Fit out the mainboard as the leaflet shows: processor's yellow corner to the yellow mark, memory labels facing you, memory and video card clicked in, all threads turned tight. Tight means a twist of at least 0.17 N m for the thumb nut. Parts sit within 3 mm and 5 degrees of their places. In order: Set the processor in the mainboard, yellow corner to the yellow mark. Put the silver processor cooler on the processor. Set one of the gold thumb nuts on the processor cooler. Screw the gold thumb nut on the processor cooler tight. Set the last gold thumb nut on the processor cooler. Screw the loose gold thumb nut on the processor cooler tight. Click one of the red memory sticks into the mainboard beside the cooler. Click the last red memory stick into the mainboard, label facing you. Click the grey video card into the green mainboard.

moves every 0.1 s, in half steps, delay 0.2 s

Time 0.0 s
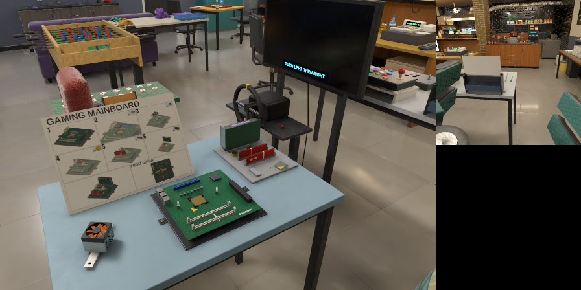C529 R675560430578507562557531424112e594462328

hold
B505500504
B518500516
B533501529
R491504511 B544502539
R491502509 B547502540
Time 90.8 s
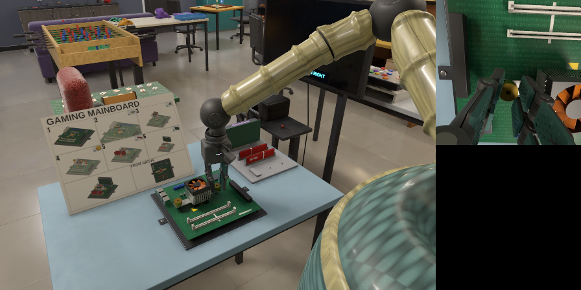C529 R500646451500600499402500482021e602525443

R497502500499588498500e467466477
R497502500500564500510
R497502500502516499506e490496497
R497502500502468499500
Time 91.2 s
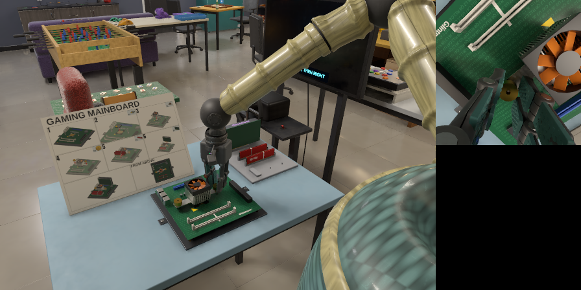C529 R500646451499600499413500548021e597517438

R497502500500428500500e522532521
R497502500500402500500
R497502500498390501500e531546527
R497502500498388501500e531548527
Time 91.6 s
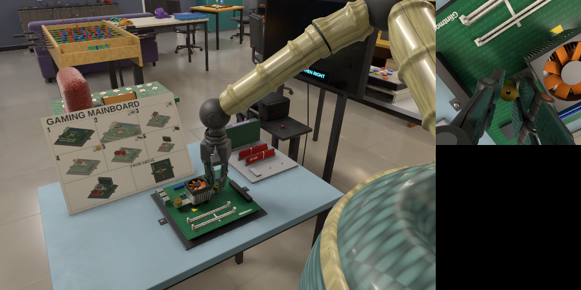C529 R500646451500600500402500521022e598519439

R500500500500390500500e528542522
R500500500500392500500
R500500500500394500500e521536517
R500500500500394500500
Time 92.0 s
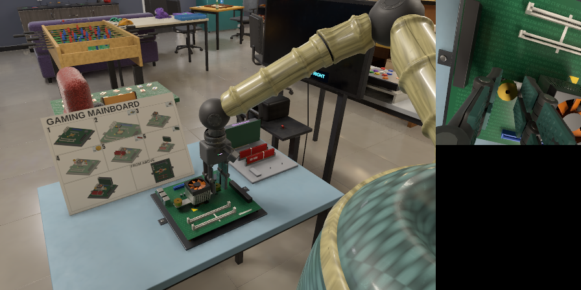C529 R500646451500600499418500442027e603528444

R500500500500394500500e520534515
R500500500498394501500
R500500500500394500500e515528511
R499498498501394502500e517528510
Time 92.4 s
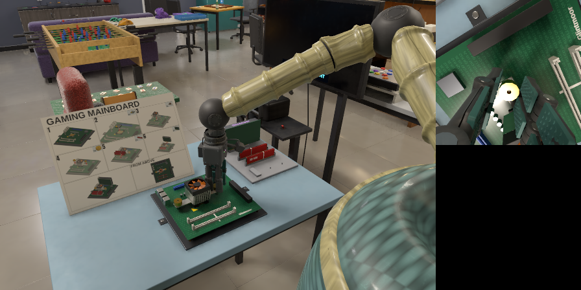C529 R500646451500600500483500401027e607535447

R499500498501394502500
R500500500500394500500e511526509
R500500500500394500500
R500500500500394500500e510524508
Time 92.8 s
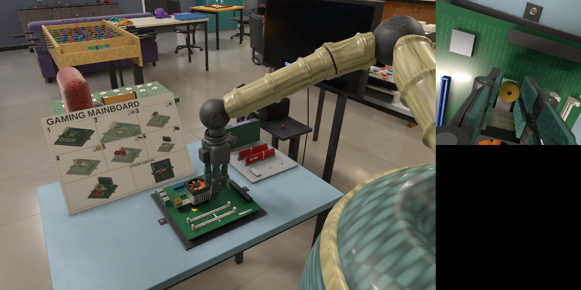C529 R500646451500600500566500425027e611542450

R499500498500396500500e510526508
R500500500500396500500
R500500500500394500500e509522506
R499500498500394500500
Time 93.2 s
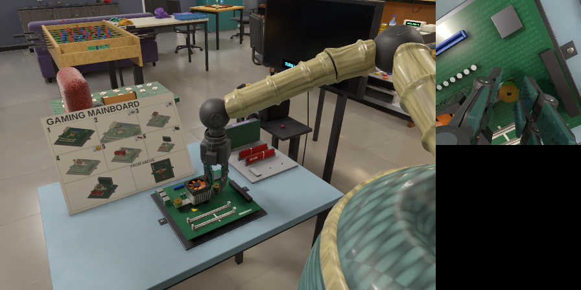C529 R500646451500600500600500493027e613547452

R499500498500400500500e505524507
R500500500500416500500
R500500500500444500485
R500498500500494500500
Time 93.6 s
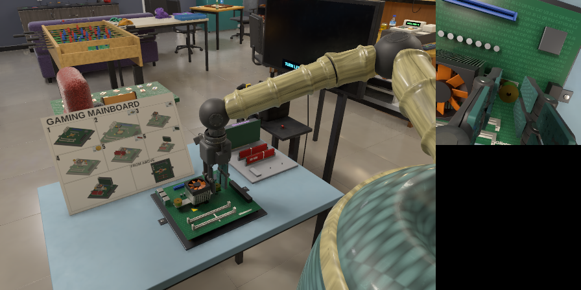C529 R500646451500600500580500560027e614552453

R499500498500542500500e499494498
R500500500500578500500
R500500500500598500500e495486496
R499500498500606500500
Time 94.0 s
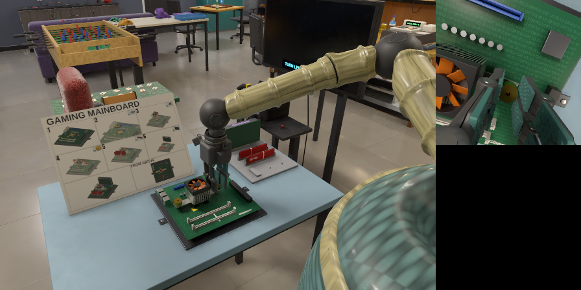C529 R500646451500600500586500550021e614551453

R497500500500606500500e492482496
R497498500500606500500
R497498500500606500500e491480494
R497498500500606500500
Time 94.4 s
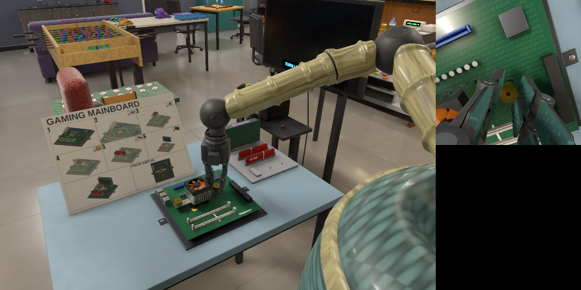C529 R500646451500600500594500466021e613546451

R497498500500606500500e490478492
R496498501502606499500
R496498501500606500500e487478492
R496498501500606500500
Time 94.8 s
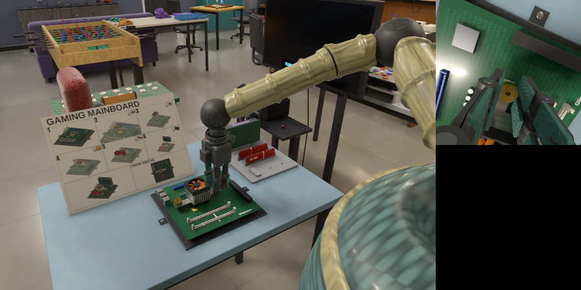C529 R501646451500600500542500409021e610541449

R496498501500606500500e485472489
R496498501500606500500e485472489
R496498501502606499500e484468487
R496500501502606499500
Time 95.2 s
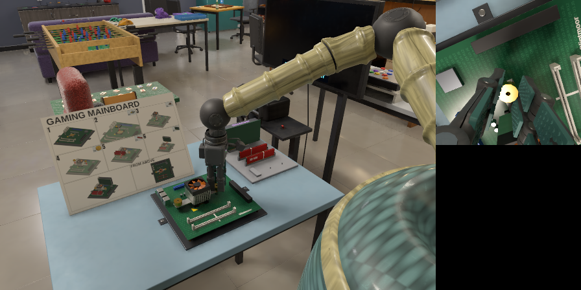C529 R501646451500600499466499406021e608535447

R496500501502606499500e480466485
R496500501502608499500
R496500501502608499500e475462481
R496500501502610499500
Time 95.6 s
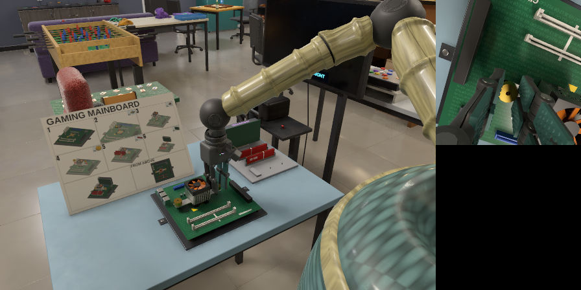C529 R500646450500600499414500449021e605530445

R496500501502612499500e468458476
R497500502502604499500
R497500502502584499500e472466478
R498500501502556499500
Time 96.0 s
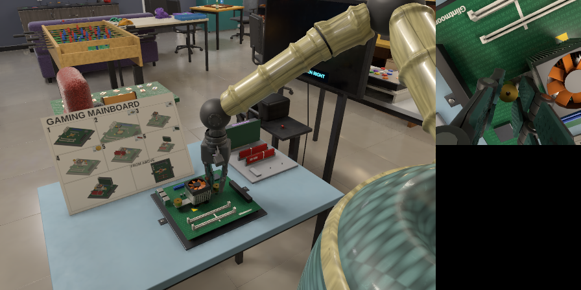C529 R500646451500600499404500528021e600522441

R498500501502526499500
hold
hold
R498500501500504500510
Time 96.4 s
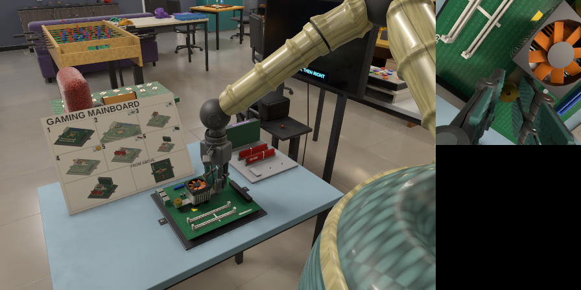C529 R500646451500600500419500559021e595516437

R498500501500506500506
R498498501500484500500
R498498501500456500500e515520514
R498500501500424500500
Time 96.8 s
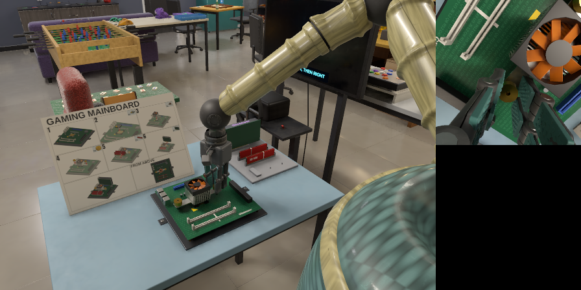C529 R500646451500600500420500560021e595516437

R500502500500402500500e528542527
R499500498500392500500e531546527
R499500498500392500500
R500500500500392500500e524540520
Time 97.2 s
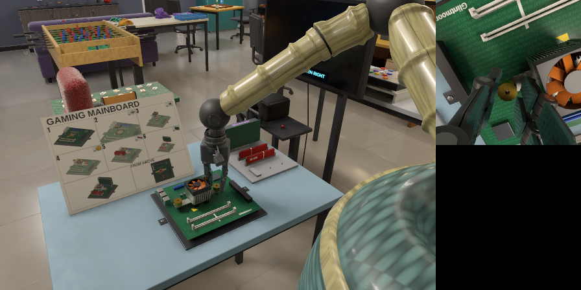C529 R500646451500600500400500495027e601524442

R500500500500392500500
R500500500498392501500e523538518
R499500498498392501500e521536517
R500500500500392500500e518534515
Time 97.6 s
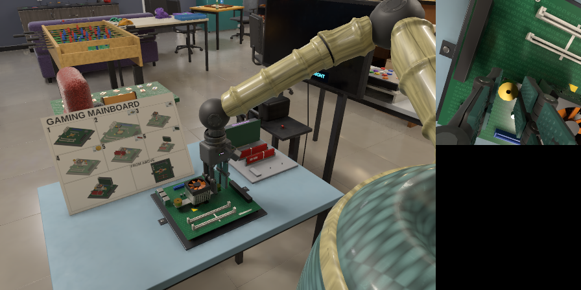C529 R500646451500600500427500432027e605530445

R500500500501390502500
R499500498501392502500e515530511
R499498498500396500500
R500500500500396500500e511528509
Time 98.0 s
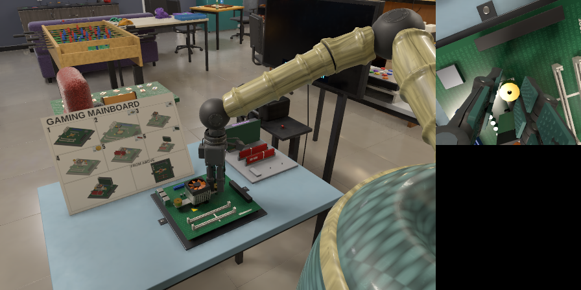C529 R500646451500600500509500400027e609539449

R500500500500396500500
R500500500500398500500e511526509
R500498500500398500500
R500500500500398500500e510526508
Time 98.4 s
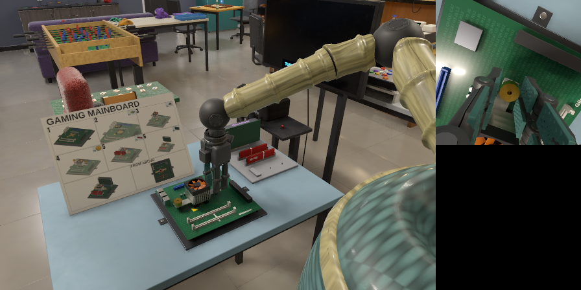C529 R500646451500600500576500434027e612544451

R499500498500396500500
R499500498498396501500e509524506
R500500500500398500500
R500500500500406500500e509520506
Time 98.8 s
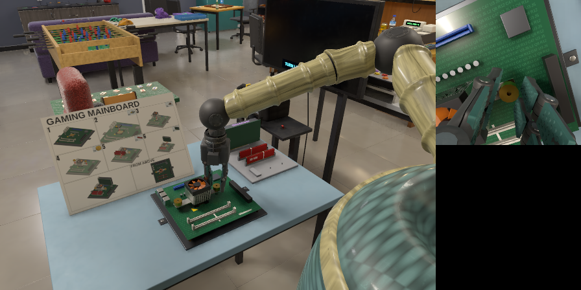C529 R500646451500600500600500496027e613548452

R499500498500422500500
R500500500500458500485
R500498500500508500500
R499498498500554500500e499494498
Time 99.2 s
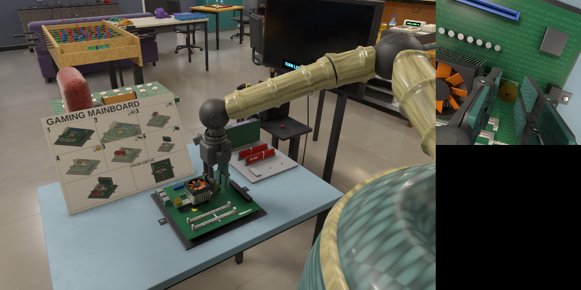C529 R500646451500600500584500555027e614551453

R499498498500586500500
R497498500500602500500e494480495
R497498500500606500500e494482495
R497498500500608500500
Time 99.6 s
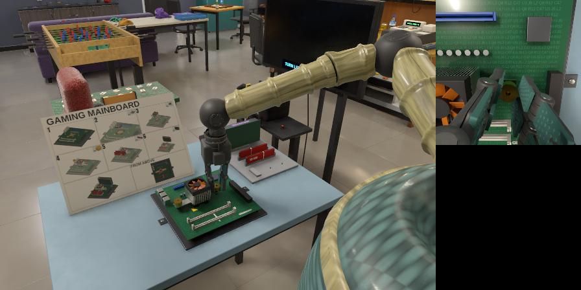C529 R500646451500600499599500514021e614550452

R497498500502608499500e491478494
R497498500502606499500
R497498500500606500500e490476492
R497498500500606500500e490476492
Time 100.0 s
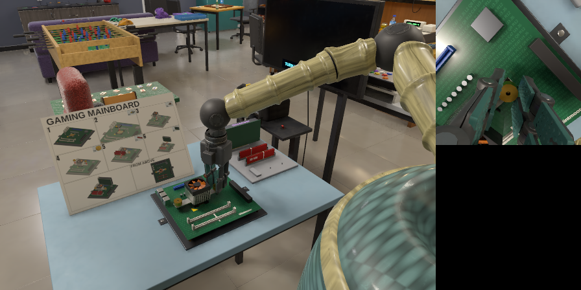C529 R500646451500600500574500432021e612544451

R496498501500606500500
R496498501500608500500e486474490
R496498501500608500500
R496498501500608500500e485472489
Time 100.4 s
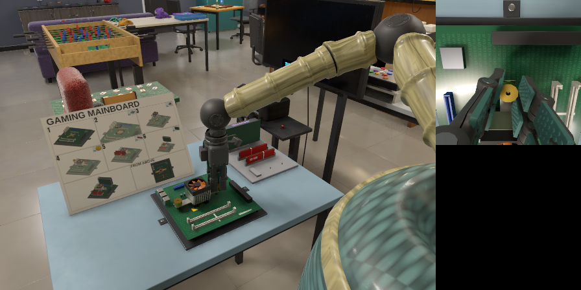C529 R501646451500600500514500401021e610540449

R496498501500608500500
R496498501500606500500e481470487
R496498501502606499500e481470487
R496498501502606499500
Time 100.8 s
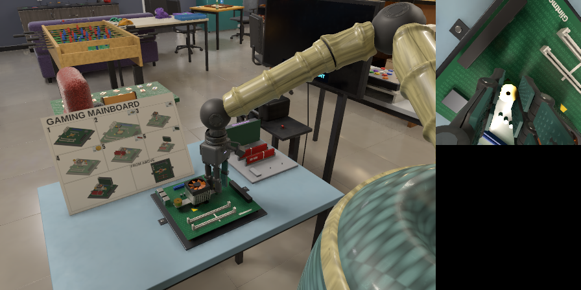C529 R500646450500600499439499420021e607534447

R496500501502608499500e475462481
R496500501502610499500
R496500501500612500500e470458477
R496500501502612499500e468458476
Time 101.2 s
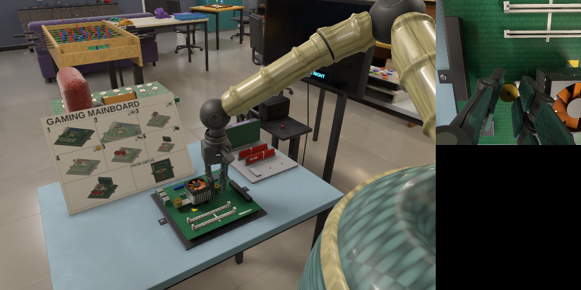C529 R500646450500600499400500497021e602525442

R497500502502598499500
R498500501499576498510
R498500501500526500505
R498500501502464499500e510514510
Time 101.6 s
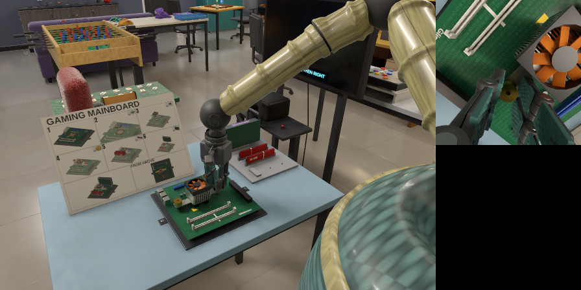C529 R500646451499600499418500558021e597518439

R500498500500420500500
R500500500500398500500e531542527
R500500500500390500500
R499500498500392500500e529544524
